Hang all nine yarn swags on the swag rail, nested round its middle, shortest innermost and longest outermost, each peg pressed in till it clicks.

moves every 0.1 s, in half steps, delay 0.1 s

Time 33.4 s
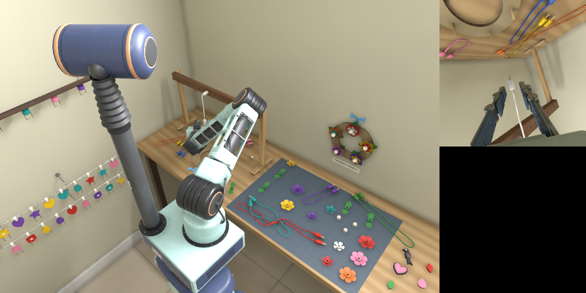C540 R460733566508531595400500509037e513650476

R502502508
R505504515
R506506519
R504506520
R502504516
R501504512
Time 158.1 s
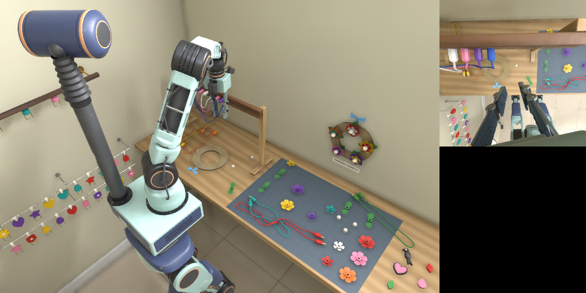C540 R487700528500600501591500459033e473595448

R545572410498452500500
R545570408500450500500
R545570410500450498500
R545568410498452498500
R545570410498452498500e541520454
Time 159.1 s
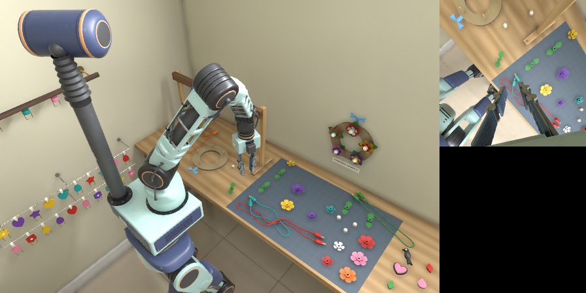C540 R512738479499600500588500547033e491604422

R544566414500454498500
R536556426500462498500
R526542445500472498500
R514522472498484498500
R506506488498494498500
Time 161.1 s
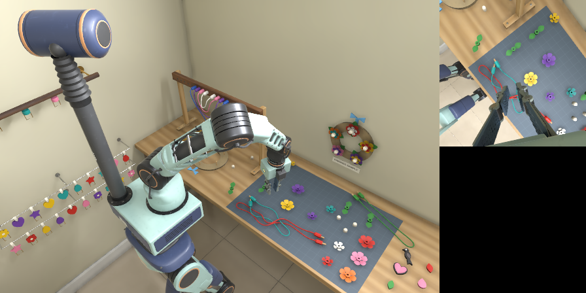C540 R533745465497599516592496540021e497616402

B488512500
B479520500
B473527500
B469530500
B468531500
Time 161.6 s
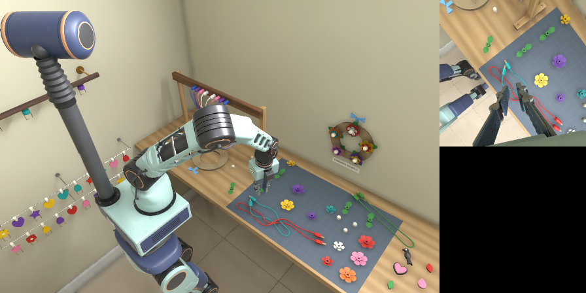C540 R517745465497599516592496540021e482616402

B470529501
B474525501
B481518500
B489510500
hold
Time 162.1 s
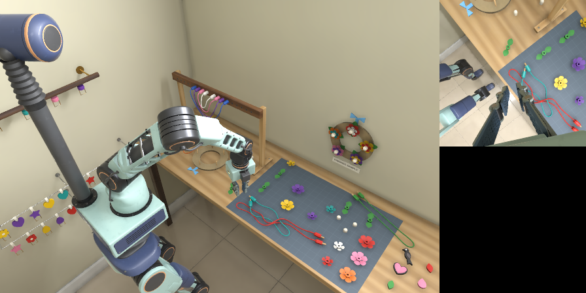C540 R500745465498599516592496540021e464616401

hold
hold
hold
hold
R507520505507518503500
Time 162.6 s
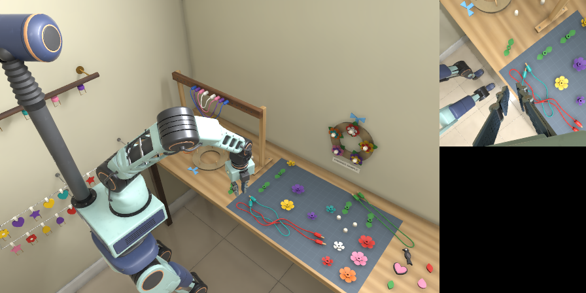C540 R501745465498599516592496540021e465616401

R516544509515538505500
R529566510524556505500
R538576512526566506500
R537572518522556507500
R536564525515540505500
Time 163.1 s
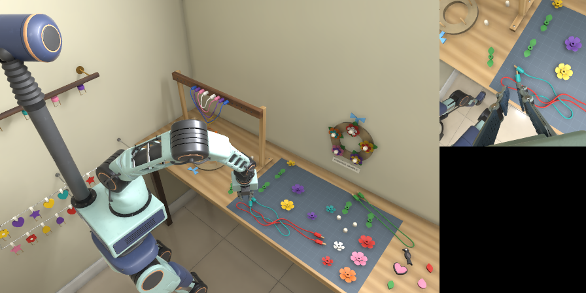C540 R508762469503594534600499493021e473627400

R530546526508522500500
R521528522
R509512514
hold
hold
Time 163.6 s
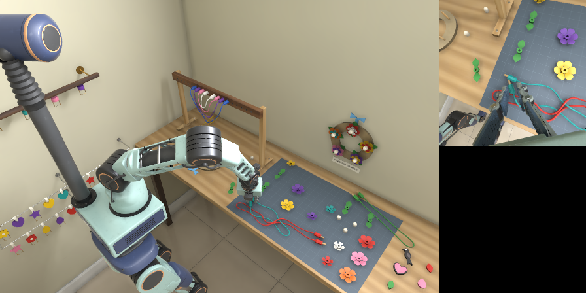C540 R512769473506593537599500483021e479633404

hold
R500500502498484500500
R501498506496468499500
R504498507494454499500
R502500510491444498500
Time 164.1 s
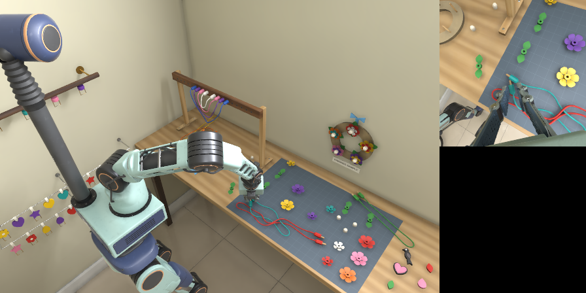C540 R513768474499594535600499504021e480637401

R503500512491440498500
R503500514491440498500
R506500517491442498500
R507500523491444498500
R508502525493466497500
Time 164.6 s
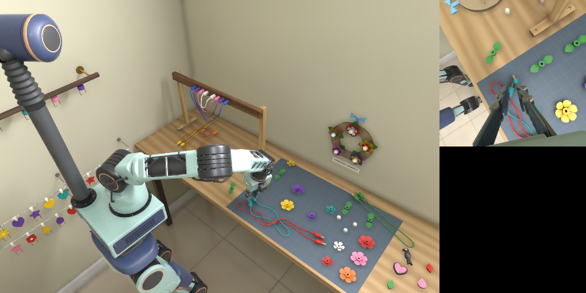C540 R514768478486596524585500552021e484646403

R508502525498488498500e513518522
R505500515e506512507
R501500506500500500500e502506502
Re500498500
hold
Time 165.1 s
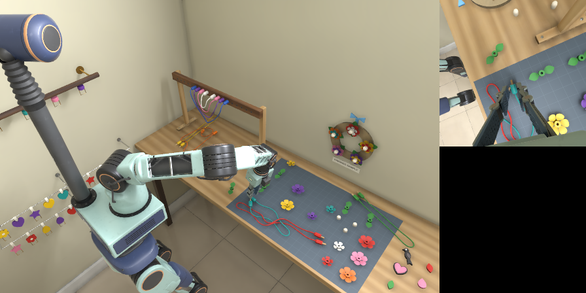C540 R515769482484597520579500561021e487649408

hold
hold
R510510481500496500500
R519518465500494500500
R516520472
R506518490
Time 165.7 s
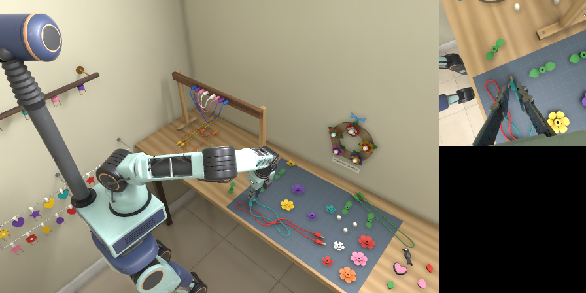C540 R518771478484597520578500563021e487652405

R500520500
R500522500
R502520500
R498524500
R493522506
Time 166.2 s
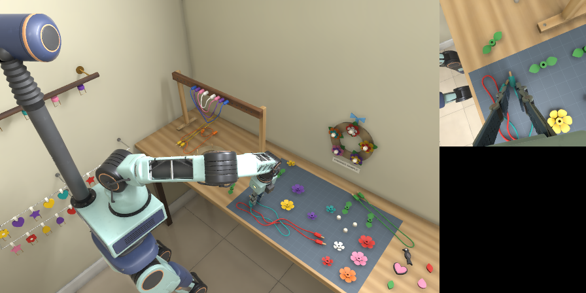C540 R518774477484597520578500563020e488654406

R489522513
R486520518
R483522522502500498479
R485518514500498500500
R490512508
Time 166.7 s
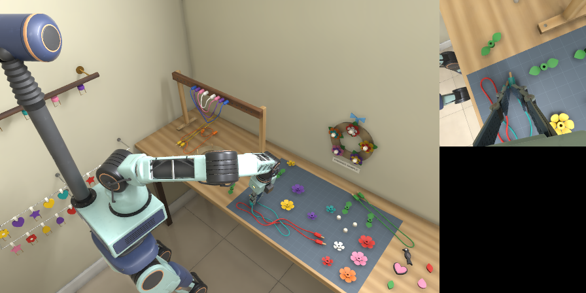C540 R517776479484597520578499563018e489655407

R493514506
hold
hold
hold
hold
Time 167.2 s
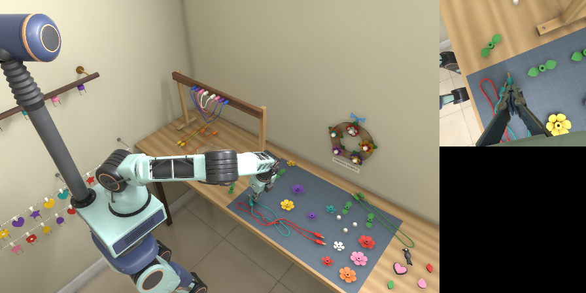C540 R518775479485597521577499563000e489654407

hold
R487512505498500502516
R487500505
R489484507
R493470506
R494470508
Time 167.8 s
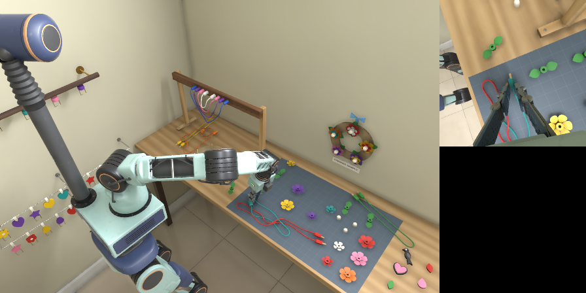C540 R516772480484597520577500563022e488651407

R489482513
R492492512
hold
hold
hold
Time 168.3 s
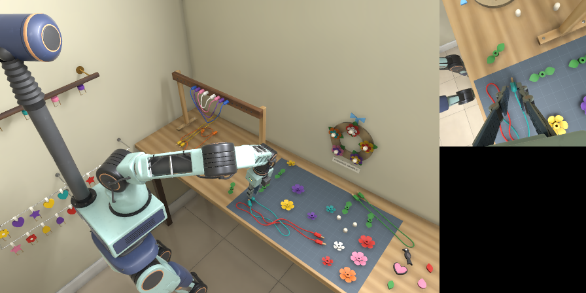C540 R515769482484597520577500563022e487649408

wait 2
R499510496
R498518492500502500500
R501520494
R502518498
R500518502e504516499
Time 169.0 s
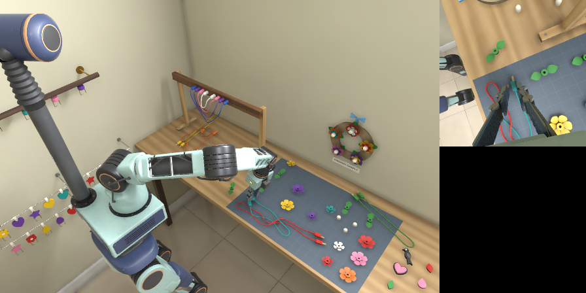C540 R515772481484597520578500563022e488651408

R500520500
R500526500
R498532500500500500478
R495528503
R497520503
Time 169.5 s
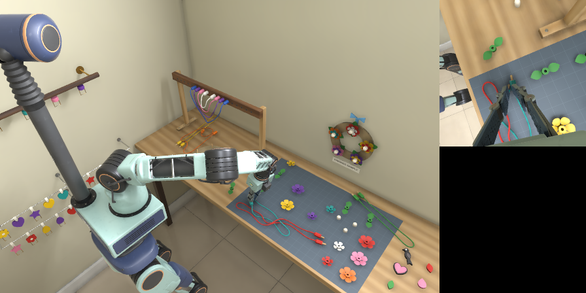C540 R516775481485597520578499563018e489653408

hold
hold
hold
hold
R496498501498500502515
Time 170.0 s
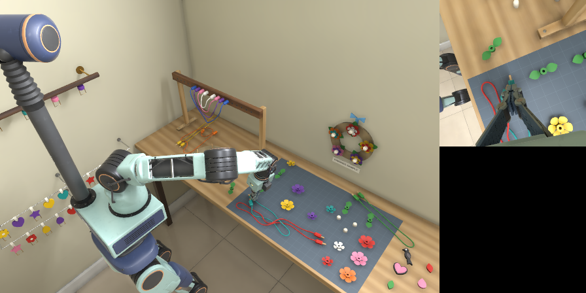C540 R516774481485597521578499563000e489653408

R496474499498504502500
R495464495504524501500
R491470486507546503500
R488484482509560504500
R488494484511564502500e473458473
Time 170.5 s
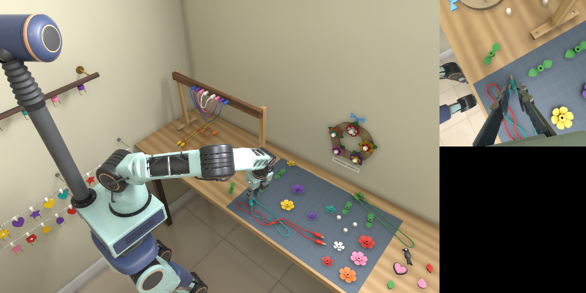C540 R514768479489596526590499543021e484644403

R487498480511566502500
R488498482509562504500
R489498486507552505500
R492500490506538501500
R496500493504522501500
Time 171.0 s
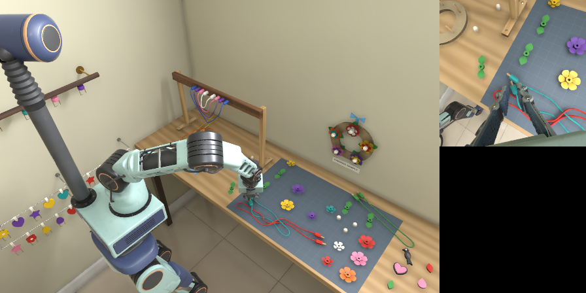C540 R511768475504593536599500489021e478632404

hold
hold
hold
R502506500498486500500
R505510497498472500500
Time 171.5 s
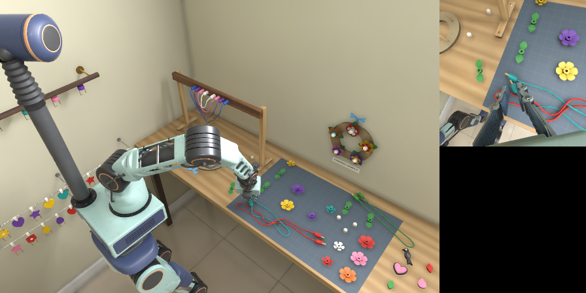C540 R511768474506593537599500484021e479633403

R507510494500468500500
R505510495502470500500
R503518497500480498500
R502526500
R500526502
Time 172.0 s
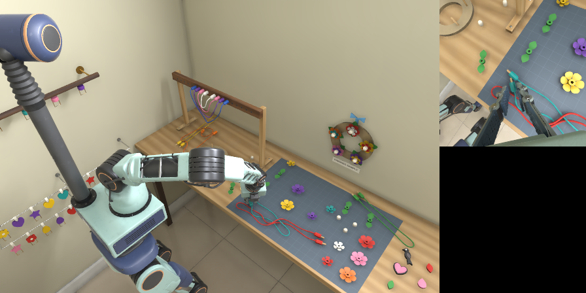C540 R512772473497593537600500508021e481644396

R500522500
R500520500
R500520500
hold
R502514500500500500479
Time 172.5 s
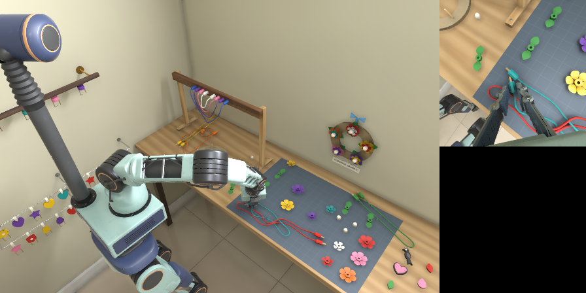C540 R512776473497593537600500508021e482646397

hold
hold
hold
hold
hold
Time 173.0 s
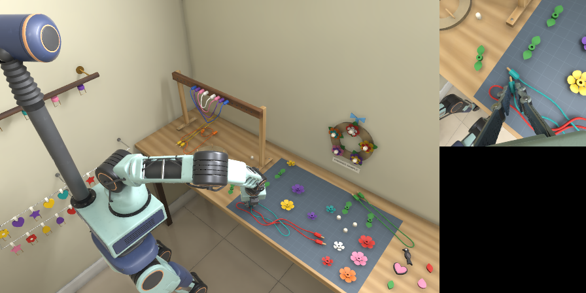C540 R511776473496593537600501508014e482646397

hold
hold
R509494494
R514474489
R513452483
R511434477e469472464
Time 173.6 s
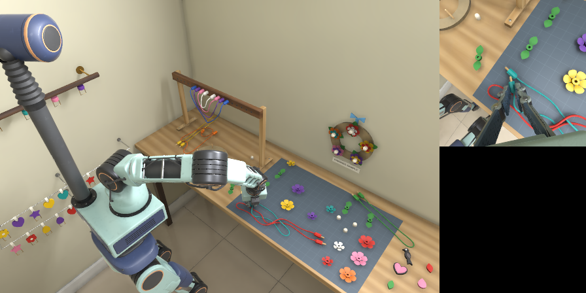C540 R513774472497593537600500508014e481645396

R513428475
R517430474500502502500
R519432473500504502500
R522434470500504500500
R525436468500506500500
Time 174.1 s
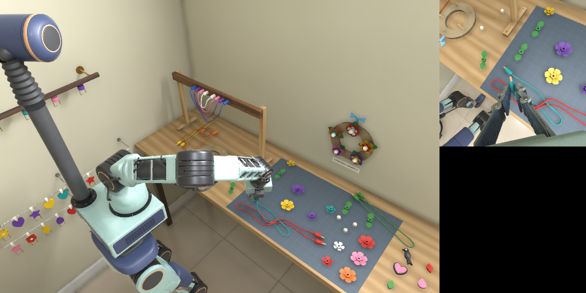C540 R518753465498593537600500506014e471634387

R528436469502508500500
R527438473502510502500
R525434476500510502500
R524432480500510500500
R521430485500510500500e475472497
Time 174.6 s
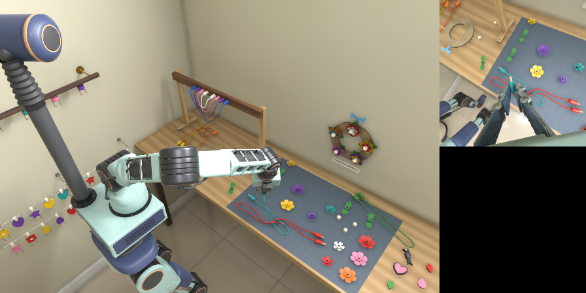C540 R525736457501593538600500498014e463627383

R516428490500510500500e475474499
R513426495500508500500
R512426499500508500500
R513424501500510500500
R510426500500510500500
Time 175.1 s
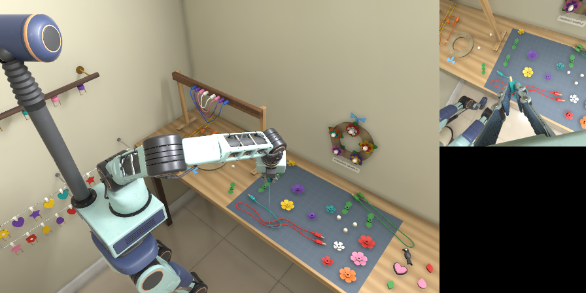C540 R529715455505593537599500489014e456618385

R510426500500510500500
R510426500500508502500
R509426504500508502500
R507426505500510500500e482478510
R505424505500510500500e480478511
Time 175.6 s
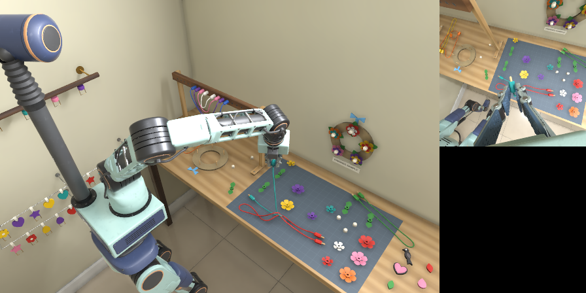C540 R532695455507593536598500480014e450611389

R503426503500510500500
R501426506500508500500
R499426506500508500500
R499424506502510500500
R501424506502510500500
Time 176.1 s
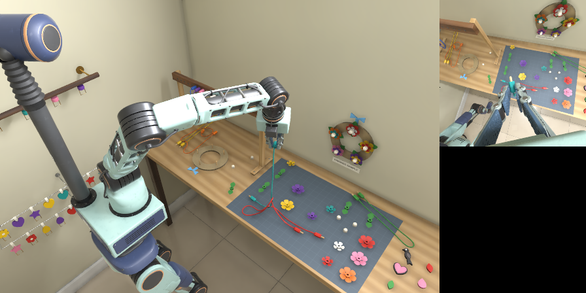C540 R533675457511593535596499471014e445604394

R501424506500508500500
R499426506500508502500
R497424507500510500500
R497424507500510500500e494488520
R495426507500508500500e498492519
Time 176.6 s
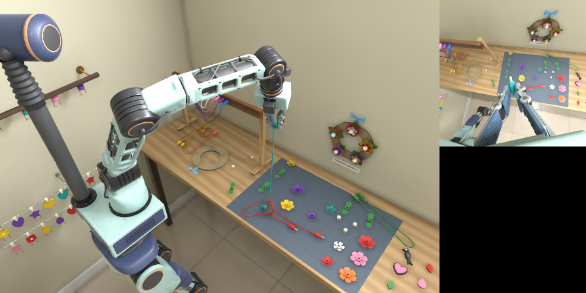C540 R532654458515593535593500462014e442600401

R497426505500508500500e499492521
R495424505500510500500
R495424505500510500500
R495428505500510502500
R497442505500508502500
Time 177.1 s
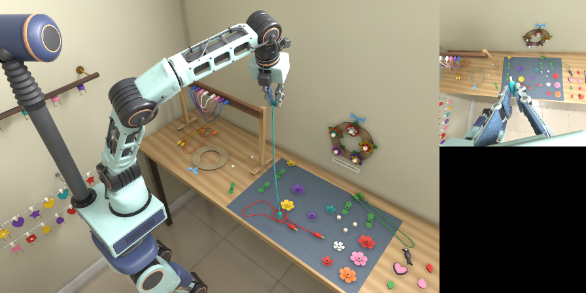C540 R531633460517593533589500454014e442597407

R499458504500506500500
R498476502
hold
hold
hold
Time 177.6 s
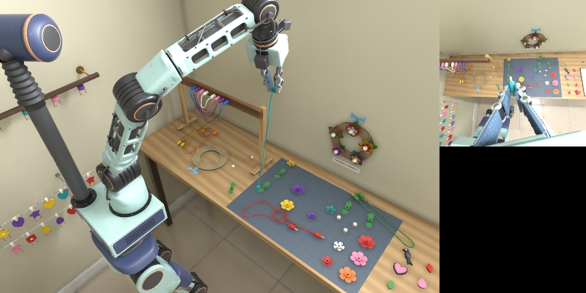C540 R531625460518593532587500451014e443597410

hold
hold
hold
R502500500
hold
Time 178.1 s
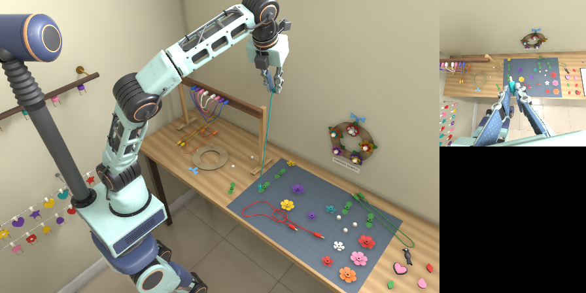C540 R531625460518593533587500451014e443597410

hold
hold
hold
hold
hold
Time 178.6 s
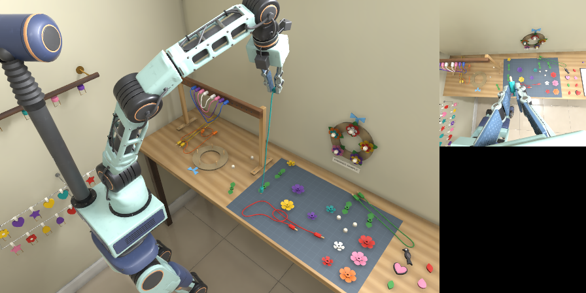C540 R531625460518593533587500451014e443597410

hold
hold
hold
hold
hold
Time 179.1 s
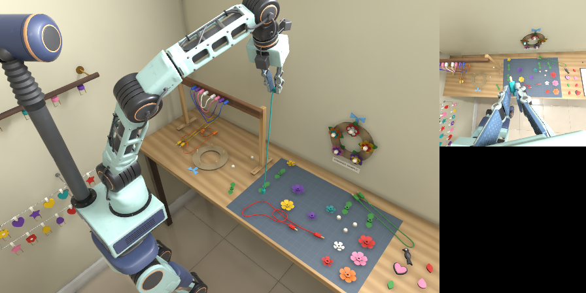C540 R531625460518593533587500451014e443597410

hold
hold
hold
hold
hold
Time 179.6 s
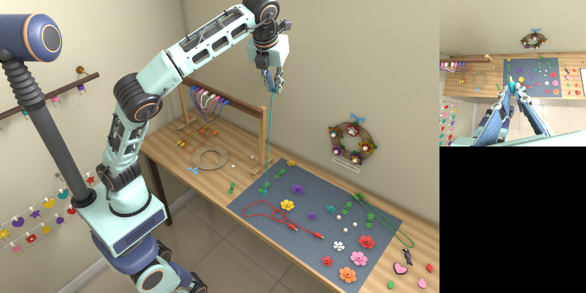C540 R531625460518593533587500451014e443597410

hold
hold
hold
hold
hold
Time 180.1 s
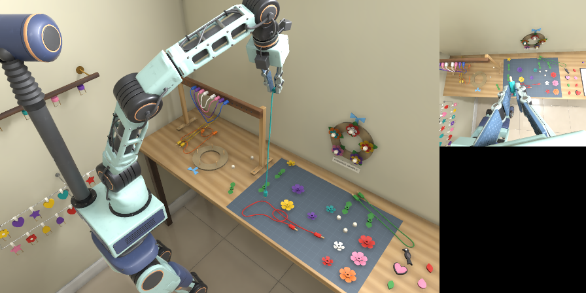C540 R531625460518593533587500451014e443597410

hold
hold
hold
hold
R489502513498496500500
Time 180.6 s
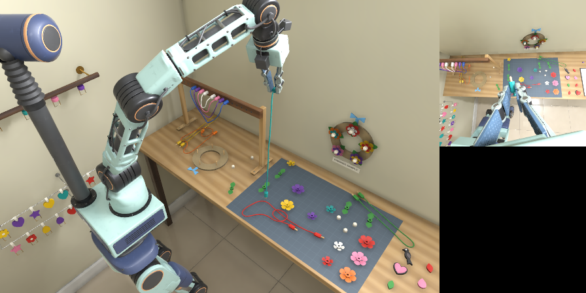C540 R531625460518593533587500451014e443597410

R473504527494492501500
R454508543488486501500
R439512557482478502500e481486525
R431516565478472503500e484488528
R432516562478472503500e489488531
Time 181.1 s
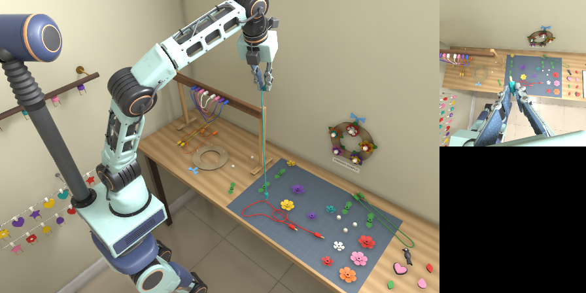C540 R520628470514596525593496463014e439594415

R432516562480472502500e491490533
R432516562480472502500
R432514562478472503500
R434514562478474503500
R434518560478472503500
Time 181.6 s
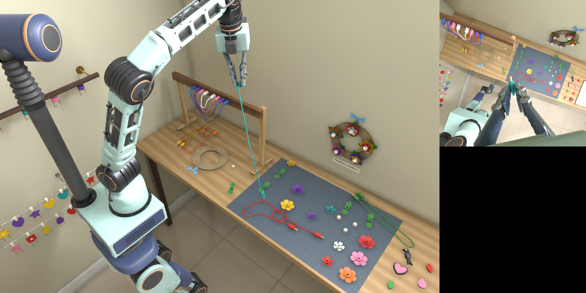C540 R501632487508599507599493490014e437592425

R433522558480472502500
R437526555480472504500e519508537
R440528552480474504500e525510537
R449534546486484503500e515506529
R453538539e498500517
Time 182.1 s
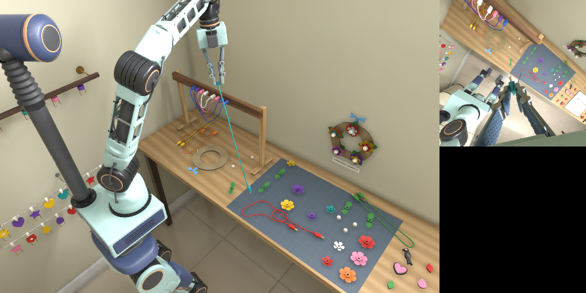C540 R486638501506599491599495514014e440593434

R460544532506508499500e482494500
R466550530512520497500e471488488
R475558532514524497500e473488490
R484562536514520497500e487494497
R498568544512518497500
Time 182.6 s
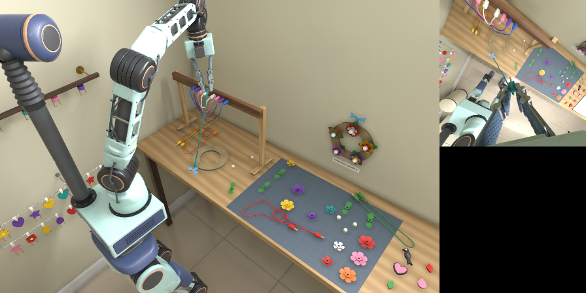C540 R475652511507600494600493503014e436591435

R509572549512518499500
R516576554516524498500
R521580555521532495500
R521586555529546491500
R521592557535560492500
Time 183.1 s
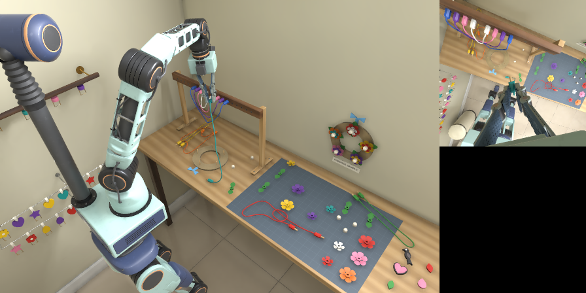C540 R478674525510599507597492477014e440594438

R525586556539562491500e492498510
R529580557537560490500e499502521
R535556554527544492500
R536530549518526496500
R535512539
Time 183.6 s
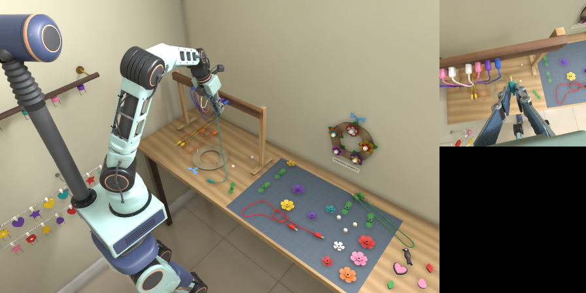C540 R485694540525594525575499433014e443596445

R531502528
R518500514
hold
R500498500
hold
